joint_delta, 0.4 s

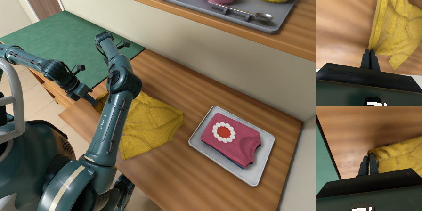R joints 112 -6 -115 53 -68 85 60, 564 16 900, 14 -14 -98, -12 -98 13, 6. L joints 106 38 -91 129 93 -72 88, 355 44 901, 19 -29 -94, -11 -96 28, 4. Torso joints 250. Base. Camera 73 -424 1492, 53 26 -81, 43 -90 -1

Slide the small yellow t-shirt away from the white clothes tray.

R456425470433469493514501 L412639476568396613452498 B500500500
